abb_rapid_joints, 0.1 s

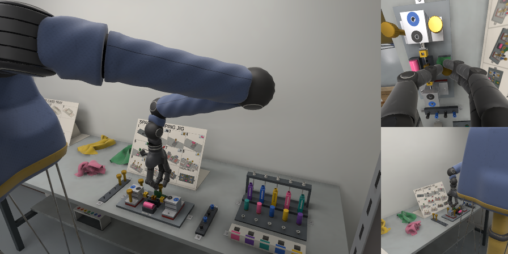R joints 69 51 -104 123 -71 -27 169, 498 -246 885, -1 0 -100, 99 -16 -1, 6, tips 0 -15 175, 15 5 175, -15 22 178. Torso joints 916. Base. Camera -277 -783 1543, 83 40 -38, 42 -91 -3
MoveAbsJ [68.8,50.8,-103.7,123.4,-71.3,-27.4,168.6], vmax, fine, tool0;
g_MoveTo 6.3;
Set_thumb [0.0,-14.8,174.9];
Set_index [15.2,5.4,174.7];
Set_middle [-15.2,22.4,178.5];
Set_torso [915.9];
Set_base [0.0,0.0,0.0];

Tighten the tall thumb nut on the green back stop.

MoveAbsJ [68.9,51.5,-103.6,123.3,-71.3,-27.2,168.5], vmax, fine, tool0;
g_MoveTo 0.0;
Set_thumb [0.0,-4.8,170.9];
Set_index [15.2,2.5,172.7];
Set_middle [-15.2,11.4,175.5];
Set_base [0.0,-0.2,0.0];
